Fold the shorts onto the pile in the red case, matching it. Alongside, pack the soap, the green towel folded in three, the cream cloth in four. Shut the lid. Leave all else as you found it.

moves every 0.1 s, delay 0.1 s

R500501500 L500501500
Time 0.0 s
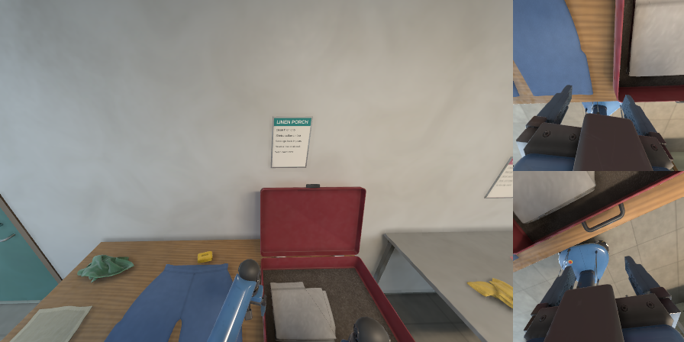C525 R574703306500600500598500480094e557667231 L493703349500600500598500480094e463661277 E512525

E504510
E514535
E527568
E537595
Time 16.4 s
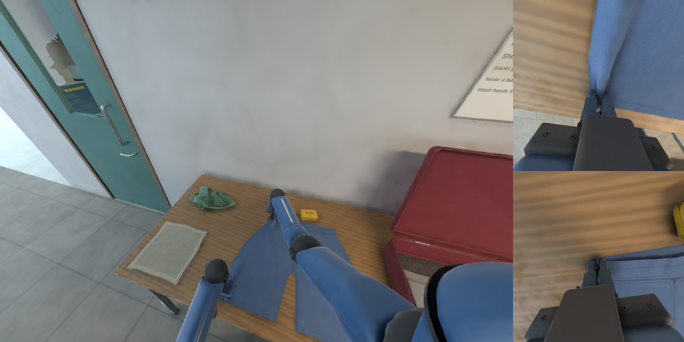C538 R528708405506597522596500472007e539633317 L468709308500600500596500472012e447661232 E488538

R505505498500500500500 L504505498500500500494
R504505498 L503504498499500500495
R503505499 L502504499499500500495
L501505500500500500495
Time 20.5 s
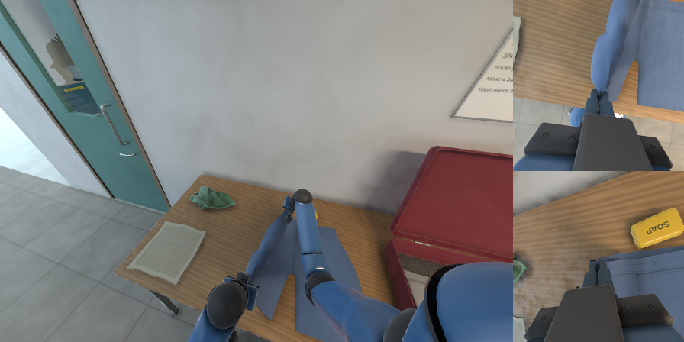C538 R542685400490588546595523477006e551650294 L493662301514589544596499471007e448661227 E488538

B484472500
B481465500
B479462500
R501501500 B478461500
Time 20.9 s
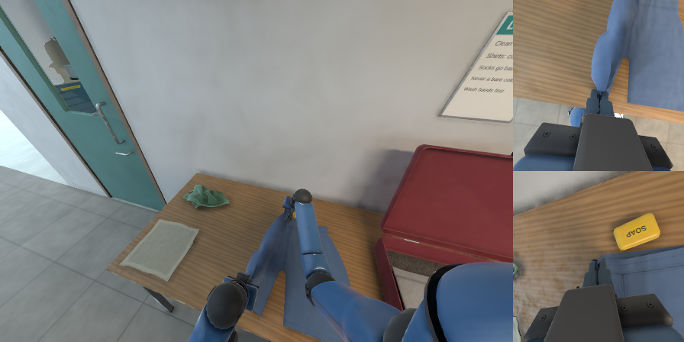C538 R542685400490588546595523477006e552650294 L492662301514589544596499471007e448661227 E488538

B478463500
B481467500
B484472499
B488479499
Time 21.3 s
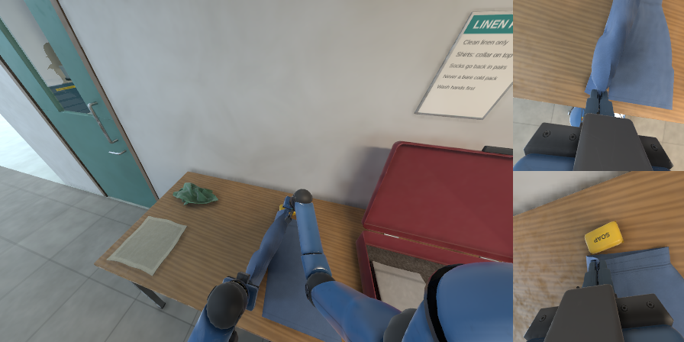C538 R541685400490588546594523477006e550650294 L492662301513589544596500471007e447661228 E488538

B493487500
hold
hold
hold
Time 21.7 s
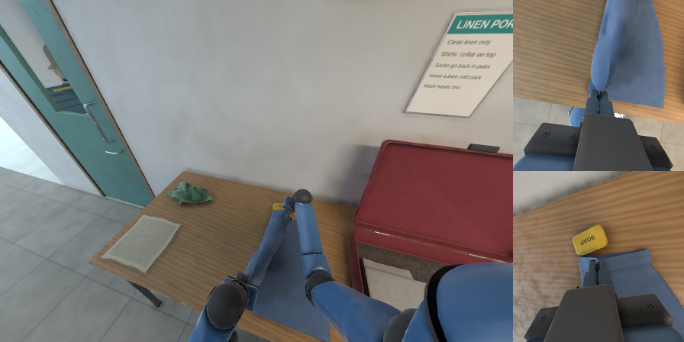C538 R541685400490588546594523477006e548650294 L492662301513589544596500471007e445661228 E488538

hold
hold
hold
hold
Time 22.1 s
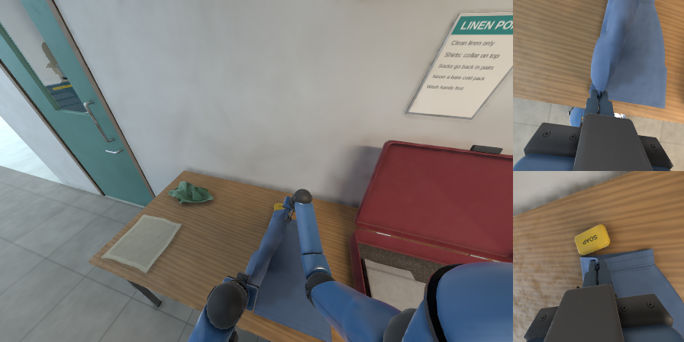C538 R542685400490588546595523477006e550650294 L492662301514589544596499471007e446661228 E488538

hold
hold
hold
hold
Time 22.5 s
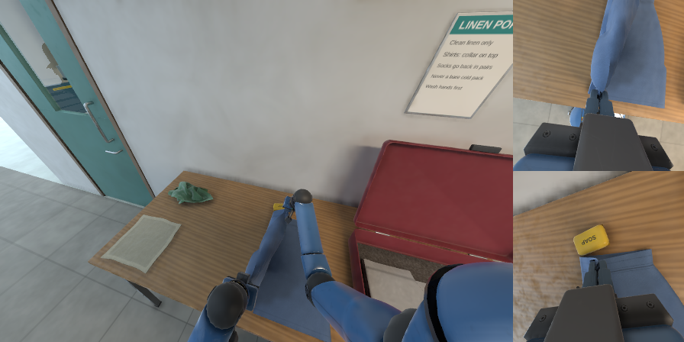C538 R542685400490588546595523477006e550650294 L492662301514589544596499471007e446661228 E488538

hold
R500501500 L500501500 B500499500
R498501500 L498501500 B499499500
R497501501 L497500501 B499498500
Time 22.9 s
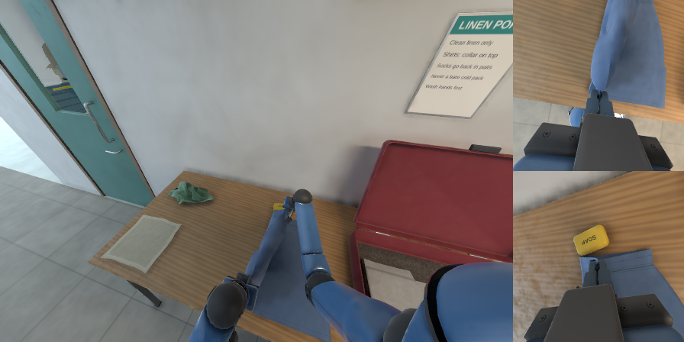C538 R541685400490588546595523477006e549650294 L492662301514589544596499471007e446661227 E488538

R497500501 L496500501 B498497500
R496500501 L496500501 B498496500
R495501501 L495500501 B497495500
R494501502 L494500501 B497494500
